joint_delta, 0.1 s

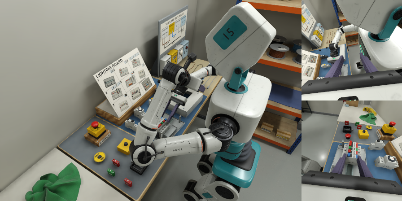R joints 65 40 -76 119 -99 46 -12, 391 61 76, 8 78 -62, 99 -10 0, 44. L joints 90 48 -24 123 -42 91 3, 225 94 399, -7 -75 -65, -100 9 0, 66. Torso joints 337. Base. Camera -5 799 926, 43 -63 -65, -84 -54 -2

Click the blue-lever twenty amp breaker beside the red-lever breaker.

R512491498499496521516522 L502499500499501501500500 B500500500
